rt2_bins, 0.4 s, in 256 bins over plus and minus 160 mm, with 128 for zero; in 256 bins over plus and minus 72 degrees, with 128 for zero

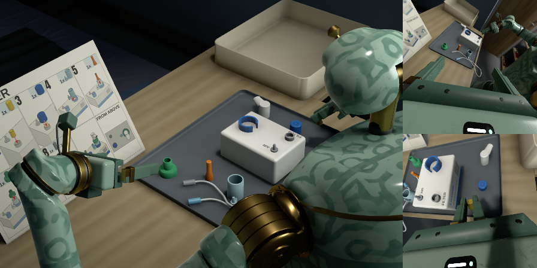R 524 -200 102, 54 41 -73, 54 -84 -8, 14. L 390 348 283, 35 -82 -46, -85 -48 21, 110. Base. Camera -493 667 1053, 70 -38 -61, -49 -87 -2

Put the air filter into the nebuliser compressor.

0 119 136 137 139 113 147 255 128 128 128 128 128 128 0 128 128 128
